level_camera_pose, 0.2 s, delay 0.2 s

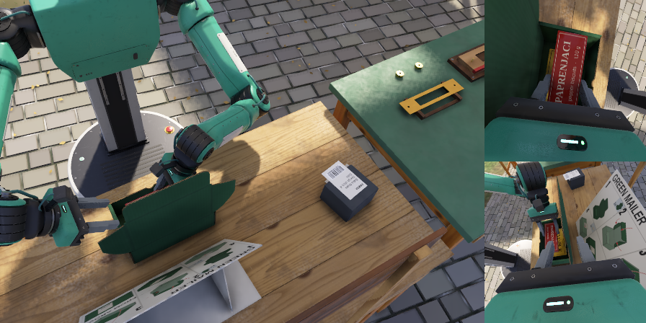R -240 846 430, 67 62 40, 50 1 -86, 46. L -153 1030 576, -42 88 -23, -50 -2 87, 57. Camera 1935, 4 83 56, 100 -5 0
R440711358567562540550501414046 L462757394458588477450498587057

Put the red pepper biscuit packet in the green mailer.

L462758394458588477450498587051
